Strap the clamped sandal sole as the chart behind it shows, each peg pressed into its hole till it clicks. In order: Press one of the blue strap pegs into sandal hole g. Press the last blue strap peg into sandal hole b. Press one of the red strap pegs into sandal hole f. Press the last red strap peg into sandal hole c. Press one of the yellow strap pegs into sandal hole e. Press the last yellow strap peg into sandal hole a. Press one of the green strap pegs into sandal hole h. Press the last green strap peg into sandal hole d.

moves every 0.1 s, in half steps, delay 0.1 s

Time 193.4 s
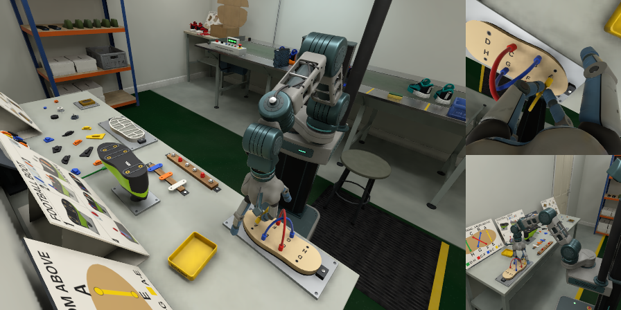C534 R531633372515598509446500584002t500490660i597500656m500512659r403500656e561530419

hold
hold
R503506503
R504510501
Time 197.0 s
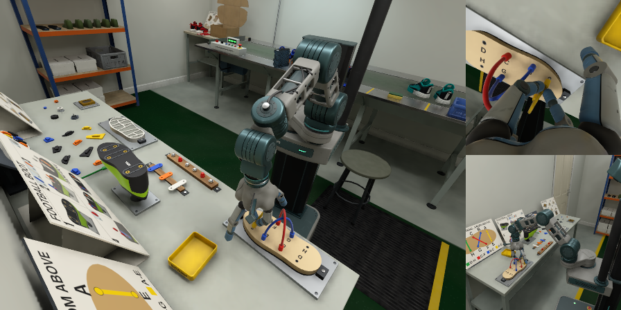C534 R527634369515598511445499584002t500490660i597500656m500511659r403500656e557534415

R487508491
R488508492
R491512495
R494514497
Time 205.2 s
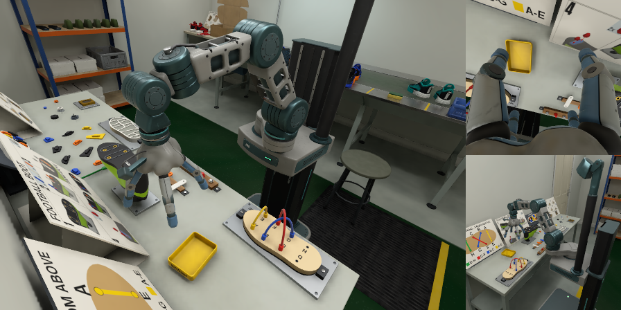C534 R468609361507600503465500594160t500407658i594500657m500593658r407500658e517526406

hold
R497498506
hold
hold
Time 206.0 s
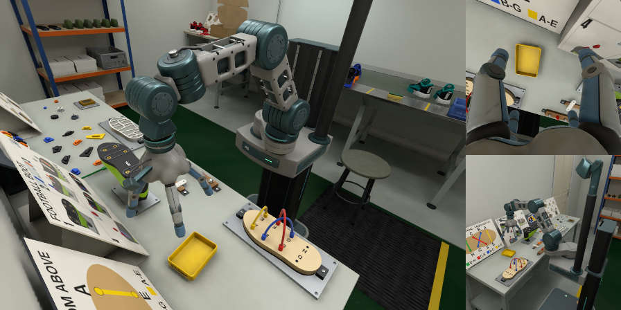C534 R471609357506600503461500592160t500407658i594500657m500593658r407500658e518526403

R495498517t500512500i487500500m500488500r512500500
R491498536497502500500i488500500
R485496563494504500500t500510499i489500499m500489499r511500499
R482494584493506499500t500510499i489500499m500490499r510500499
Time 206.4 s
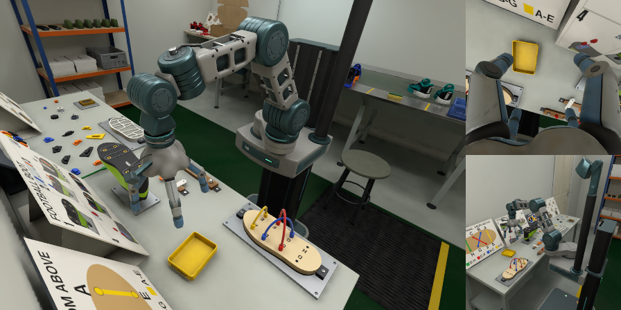C534 R470608360506600502462500592149t500417658i584500658m500584658r416500658e518525405

R477492599491506498500t500511500i488500500m500489500r511500500
R474492604491506498500t500512500i487500500m500488500r512500500
R474492607494506497500t500512500i487500500m500488500r512500500
R475494610494506497500t500512500i488500500m500488500r512500500
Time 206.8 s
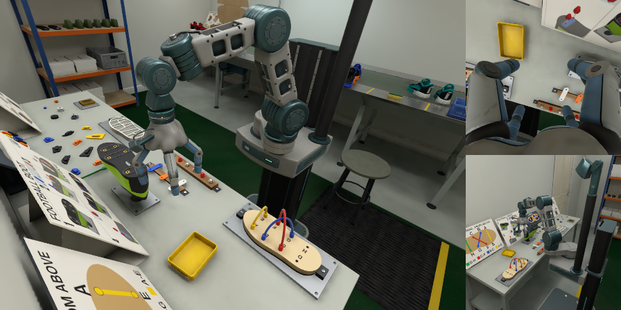C534 R465607383507600495466508594120t500431658i569500657m500570658r430500658e521519417

R470496609491506498500t500512500i488500500m500488500r512500500
R466496607491506498500t500512500i488500500m500488500r512500500
R459500604493508496500t500512500i488500500m500488500r512500500
R453502598493508496500t500512500i488500500m500488500r512500500
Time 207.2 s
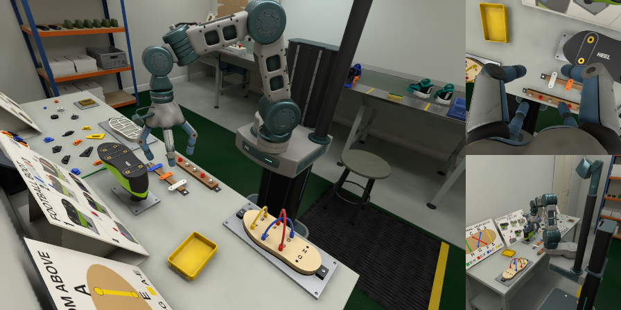C534 R460606404508599489470513594094t500445658i557500657m500558658r442500658e520516427

R444506596491506498500t500512500i488500500m500488500r512500500
R439510593493506499500t500512500i488500500m500488500r512500500
R431514586491508498500t500512500i488500500m500487500r512500500
R424516579491508498500t500512500i488500500m500487500r512500500e418530547
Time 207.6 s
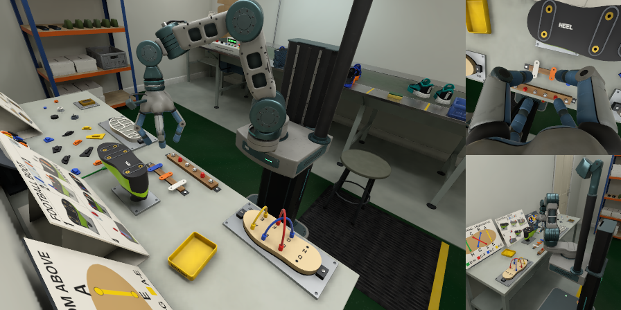C534 R447607426509598481475520595061t500462658i541500657m500542658r458500658e509517435

R418518574491506498500t500513500i488500500m500487500r512500500e414534551
R416520570491506498500t500513500i488500500m500487500r512500500
R412524566491506498500t500513500i488500500m500487500r513500500
R410528559493506499500i488500500m500487500r513500500
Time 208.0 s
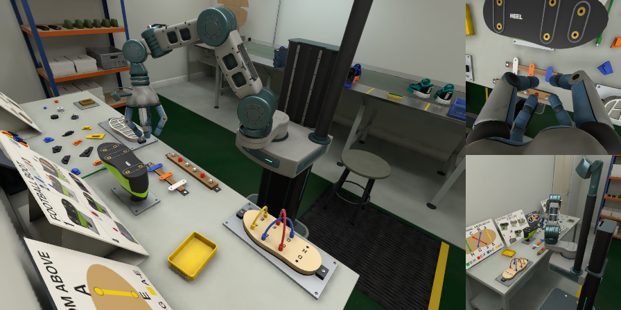C534 R430611442510596475481527594030t500478658i527500658m500527658r472500658e490524447

R411536549492506500500t500506500i488500500m500489500r512500500
R415542539492506500500t500504500i494500500m500494500r506500500
R427546525494504500500t500502499i499500499m500498499r502500499
R440544512496504502500t500503498i497500498m500496498r504500498
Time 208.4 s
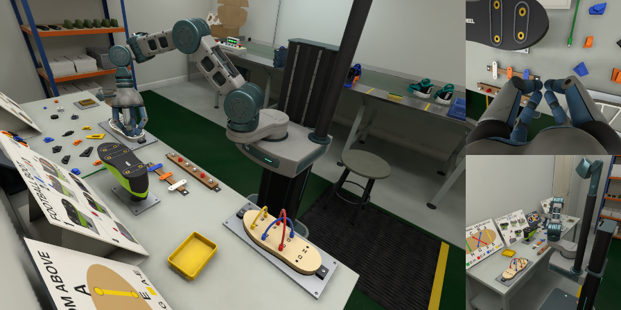C534 R413618452511595470484532594011t500485658i516500658m500516658r484500658e470533461

R449544499t500500499i498500500m500498500r502500500
R453546495499502501500t500500501
R457548490t500499501
R460548487499500501500
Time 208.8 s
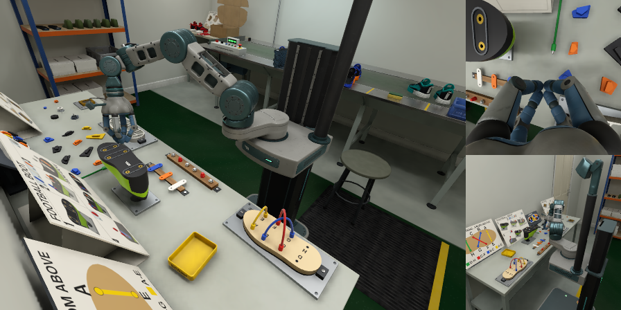C534 R401629453510594468486533593007t500487657i514500657m500513658r486500657e458542467

R467544486
R477534487
R487518491
hold
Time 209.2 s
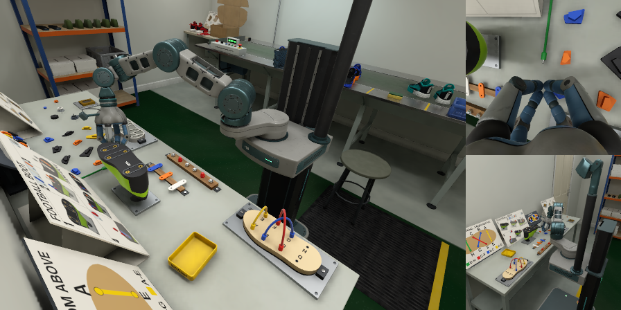C534 R395638451511594467486534593007t500487657i514500658m500513658r486500658e451551468

hold
hold
hold
hold
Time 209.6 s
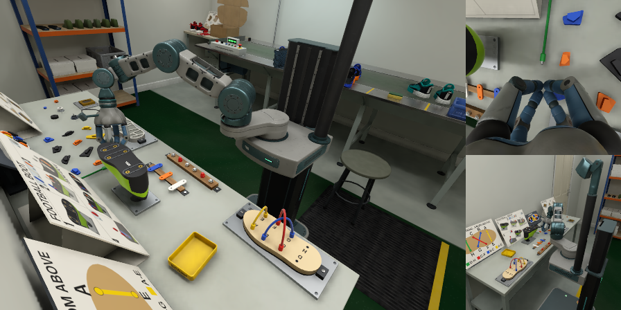C534 R394638451510594467486534593007t500487657i514500658m500513658r486500658e451551468

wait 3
R499498499
R497498497
hold
hold
R501500499
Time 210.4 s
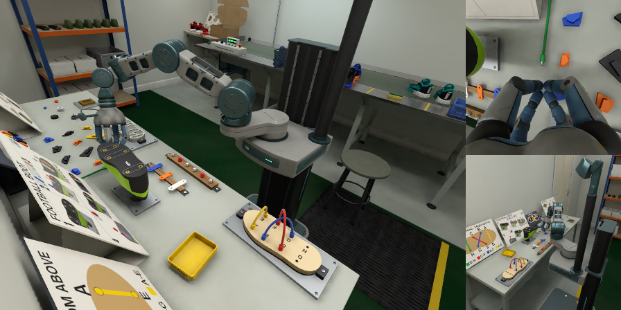C534 R394638450510594467486534593007t500487657i514500658m500513658r486500658e451551468

R500500497
R494502489500502500500
R488504478500504497500
R480506465500506497500
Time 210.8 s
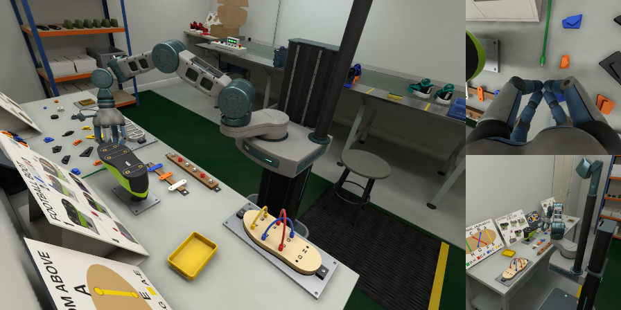C534 R393638449510594467487534593007t500487657i514500658m500513658r486500658e451551467

R473508456501506499500
R473508450501506499500
R471508449500508497500
R471510454499508499500
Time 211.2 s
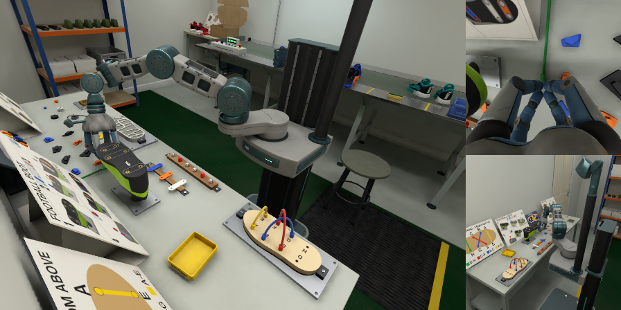C534 R387640439510594468492533594007t500487657i514500658m500513658r486500658e446556465

R476512461499506499500
R486514471500504500500
R492516485
R498514490
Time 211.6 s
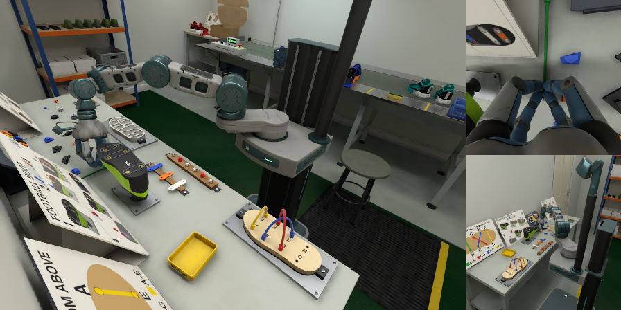C534 R383643432510594468496533594007t500487657i514500658m500513658r486500658e440564466

R499514499
R500514500
R501514496
R501510499500502500500
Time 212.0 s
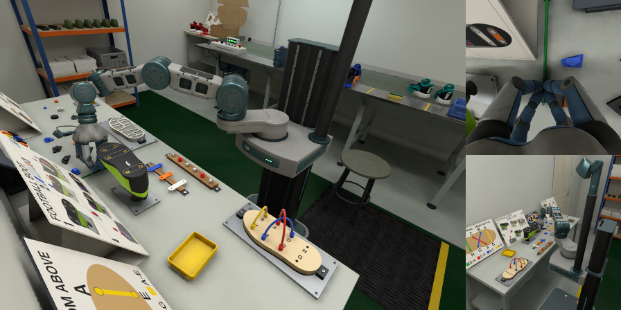C534 R383645431510594467496533594007t500487657i514500658m500513658r486500658e440565465

hold
R500500500500500500500m500501500
hold
hold
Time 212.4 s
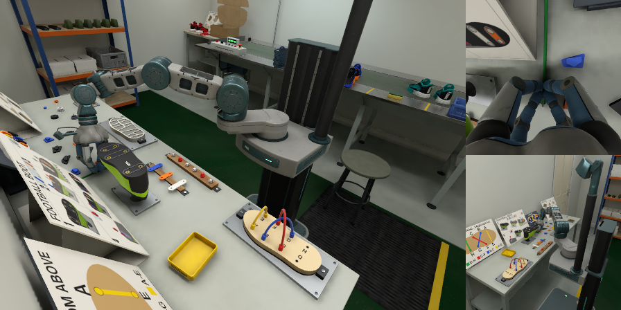C534 R383646431510594467496533594007t500487657i514500658m500513657r486500658e441565464

hold
R509498511e512484492
R521498525501500501500e525468482
R532498533503500503500e535456480
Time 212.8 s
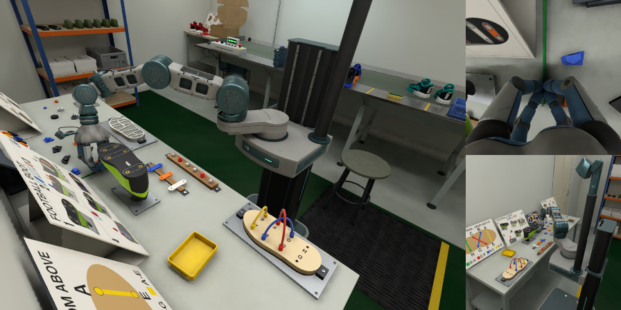C534 R384647432510594467496533594008t500487657i514500658m500513658r486500658e441564463

R538500535503500503500
R538500538503500503500
R540500539504500501500
R540500539506500503500
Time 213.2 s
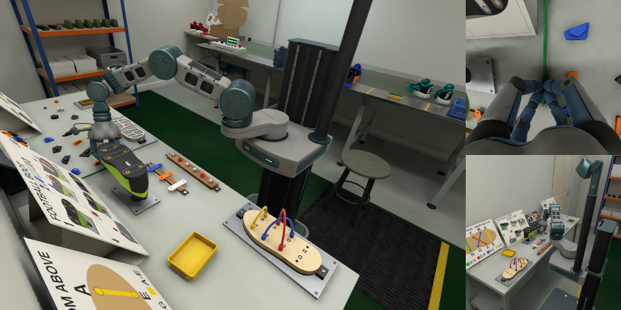C534 R392646440507595468496532595008t500487657i514500658m500513658r486500658e449555461

R540500539507502504500
R543500542509502505500
R543500542509502505500r501500500
R543500542512502505500
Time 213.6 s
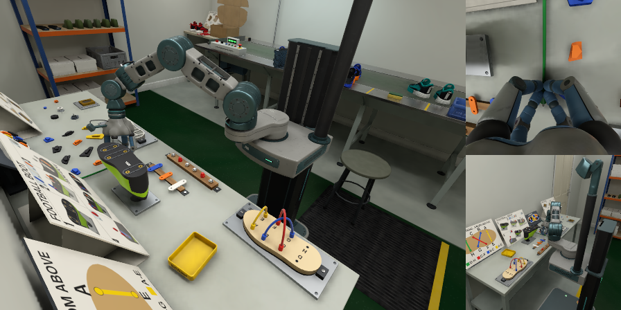C534 R400647448504596472496528596008t500487657i514500658m500513657r486500658e457547460

R544500541512504505500
R544500538512502505500
R541502538510502504500
R538502538511500502500
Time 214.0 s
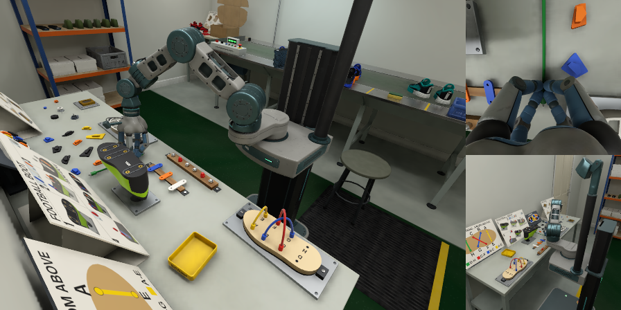C534 R411647458499598480497520598007t500487657i514500658m500513657r487500658e466540458

R538502538511500502500e531488493
R540502537511502502500
R540502537511502502500r499500500
R534502534511500502500
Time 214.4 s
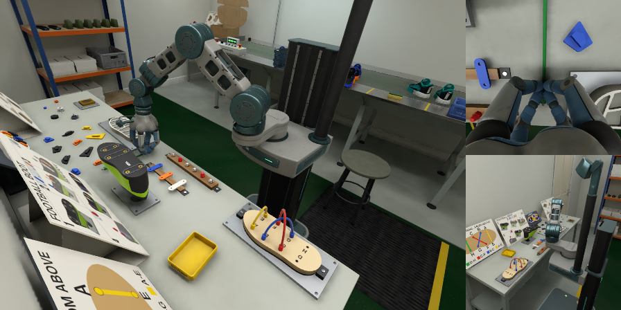C534 R419647466496599488497512599007t500487657i514500658m500513657r487500658e473536457

R528500526510500501500
R516488512m500501501r499500500
R504476504504500498500t500494500i506500500m500508501r493500500
R499472501508500494500t500482500i518500500m500519500r482500500
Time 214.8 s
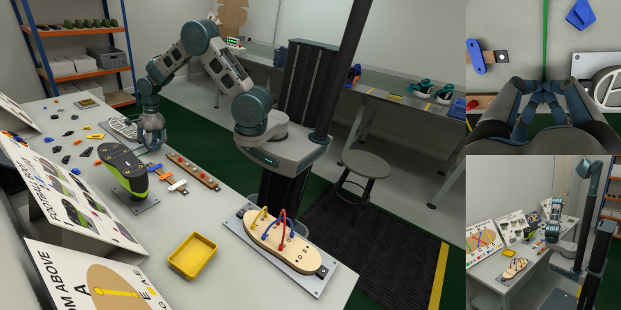C534 R424645471495600493497507600008t500486657i514500658m500514658r486500657e477533456

R500474500514500488500t500483500r483500500
R500476500516500485500
R501478501519500482500
R501480501519500482500
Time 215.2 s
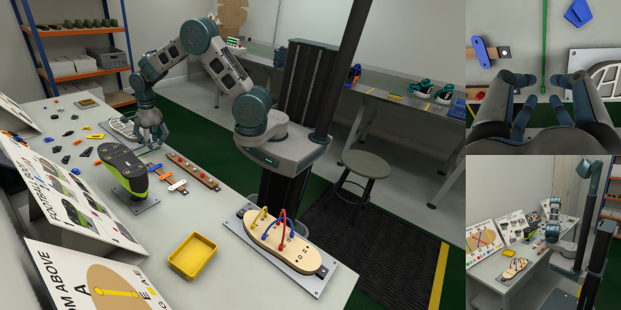C534 R425640471504600503497497600043t500469657i531500658m500531658r469500657e477531452

R501480501521500484500i501500500
R502480504521500484500
R501482501519500482500
R501486501516500485500
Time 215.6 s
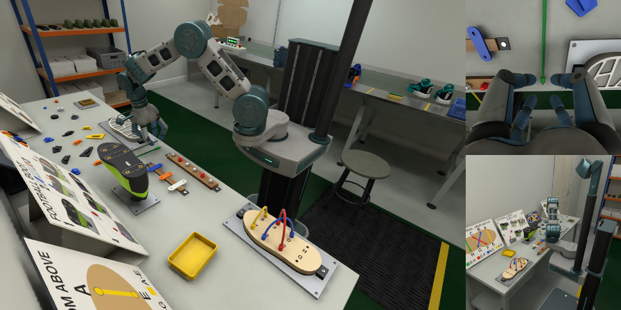C534 R425635472516597517496484599045t500468657i532500658m500532658r468500657e473533447

R501488501512500490500
R501494501
hold
hold
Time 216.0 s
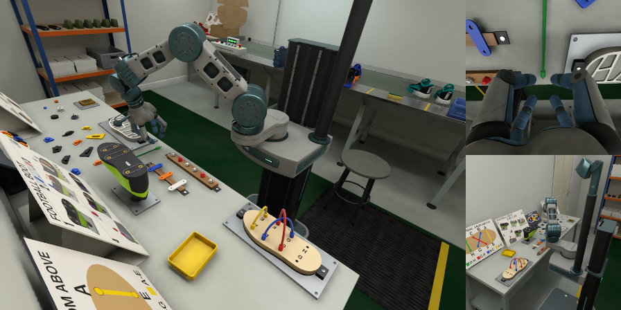C534 R426633473522595523495478597045t500468657i532500658m500532658r468500657e470535444

hold
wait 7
R500512500501502499500t500512500i488500500m500488500r512500500
R500524497
R500532497501502501500t500512500i487500500m500488500r512500500
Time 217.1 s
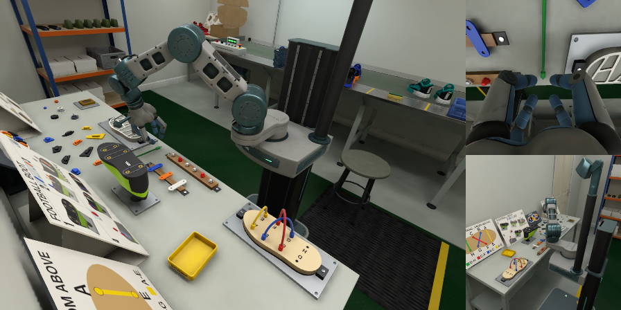C534 R426635473523594523496477597034t500474658i527500658m500527658r473500658e469535443

R500534497t500503499i495500498m500496498r504500498
R500534500500502500500t500506497i491500496m500491496r508500496
R499532499500502500500t500501499i498500499m500498499r502500499
R499526499t500504500i495500499m500495499r505500499
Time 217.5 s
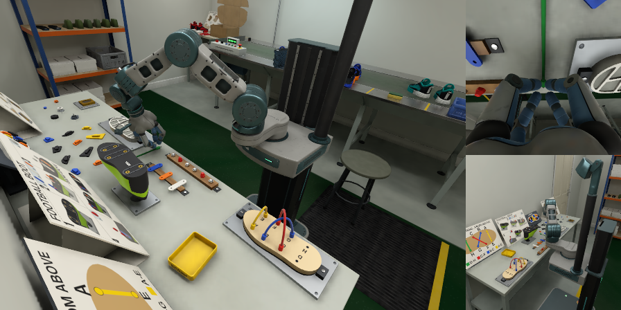C534 R426642472523594523497477597015t500483656i516500656m500517655r483500655e467539444

R501520499t500503499i495500498m500495498r505500498
R500518500t500501499i498500499m500498499r502500499
R500516500t500495500i505500501m500504501r496500501
R500510500t500492502i510500503m500509503r491500503
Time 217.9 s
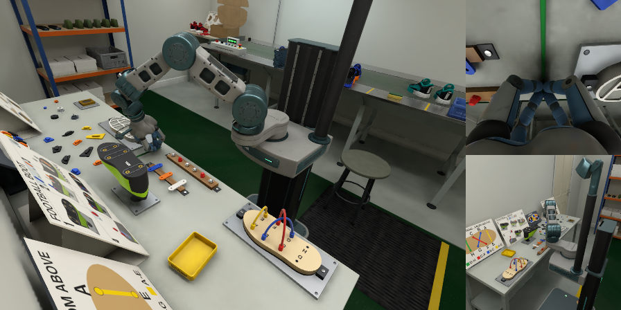C534 R426647472523594524497476597009t500485655i513500655m500514654r487500654e465541444

Rt500493502i509500503
Rt500492503i509500503
Rt500499503i501500503m500497501r503500501
Rt500500502i500500502
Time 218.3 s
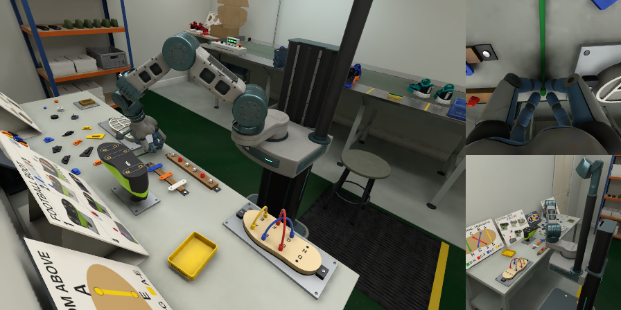C534 R426647472523594524498476597021t500482655i518500656m500522657r479500657e465542444

Rt500501502i498500502m500495500
Rt500503501i497500501m500495500r505500500
Rt500503501i497500501m500495500r505500500
Rt500504501i496500501m500495500r505500500
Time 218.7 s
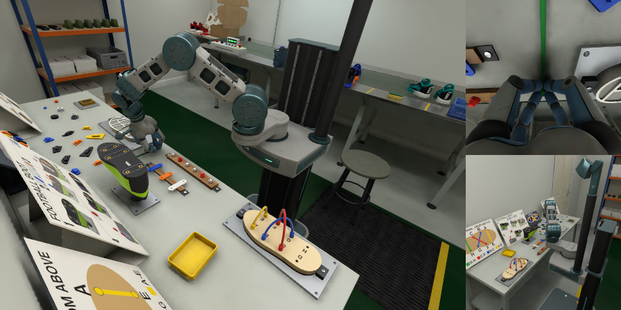C534 R425647472523595523497477597013t500485657i515500657m500517658r483500658e465542444

Rt500500501i495500500m500495500r505500500
Rt500499500i494500500m500499500r501500500
Rt500502499i497500499m500498499r502500499
Rt500506498i492500496m500493497r507500497
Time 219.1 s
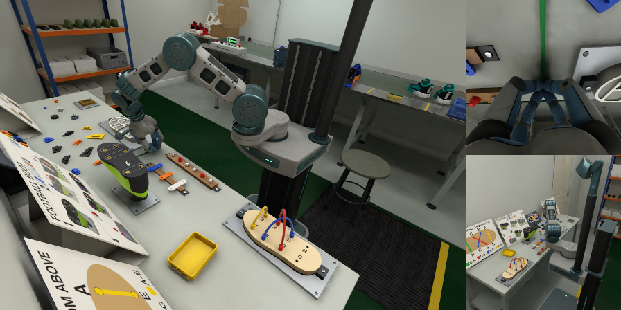C534 R425647472522595523497477597009t500485658i512500659m500513658r486500658e465541444

Rt500508497i491500494m500491495r510500495
hold
Ri491500495
hold
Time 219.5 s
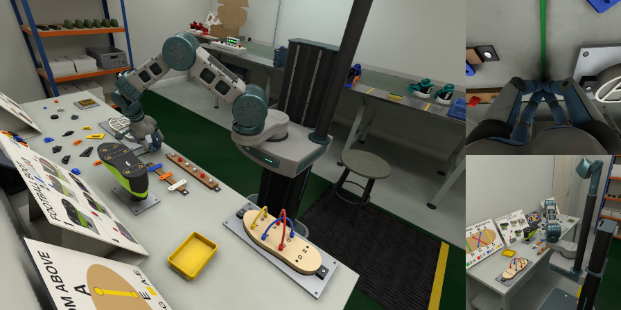C534 R425647472523594524497476597007t500487658i512500658m500513658r487500658e465542444

hold
R506496503
R510484504500502500500
R523468508497506503500
R540458510496512504500
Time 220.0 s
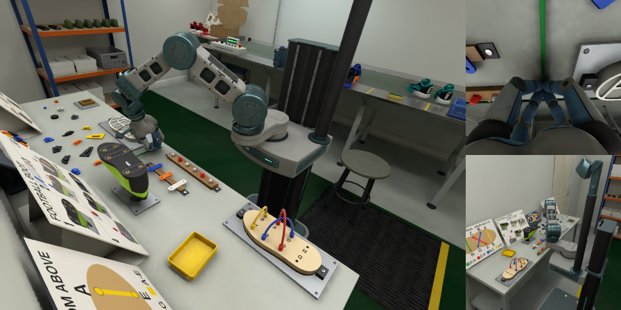C534 R426645472523594524498476597005t500487658i512500658m500511657r489500657e466540444

R557454506495518506500
R569456496493522507500
R575466472495526506500
R577480449496526504500
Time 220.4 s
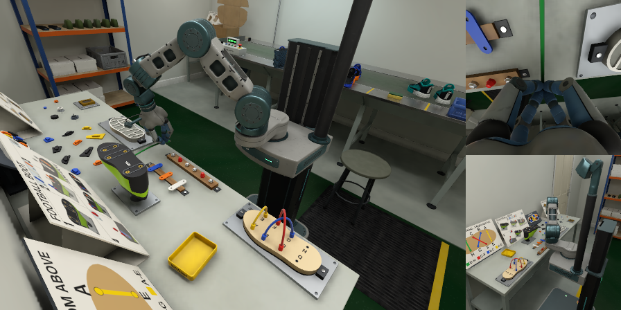C534 R435637473521596518508479598005t500486658i512500658m500511657r489500657e478530445

R575488436496524504500
R575492433496520504500
R575494433497516503500
R574496432497510500500
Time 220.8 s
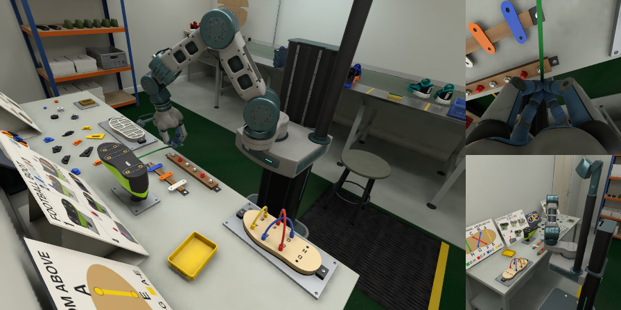C534 R452633462519597512527483595005t500487658i512500658m500511657r489500657e495523439

R574498432499506499500
R575500433
R572500431
R569500428499498499500
